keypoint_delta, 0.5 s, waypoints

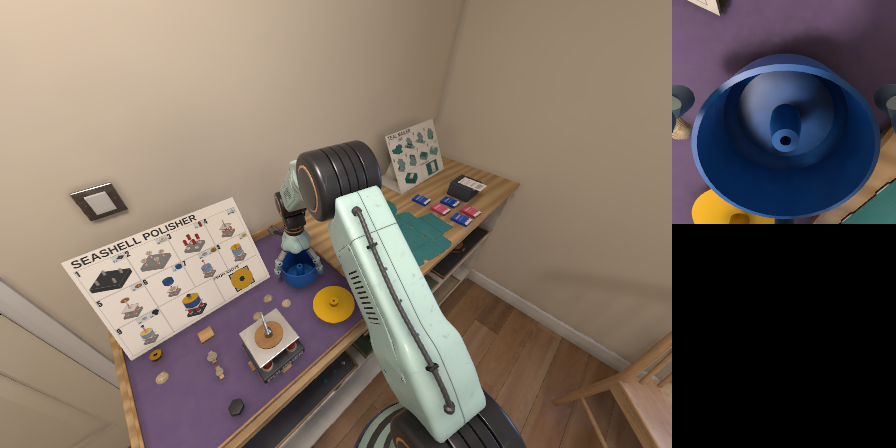R -125 649 572, 0 100 -1, 81 0 59, 142, tips 0 -79 146, 69 40 146, -69 40 146. Base. Camera 1571, 0 64 77, 100 0 0

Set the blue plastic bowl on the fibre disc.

R500500500526500519474500481t500511502i483491502m517490502 B500500500
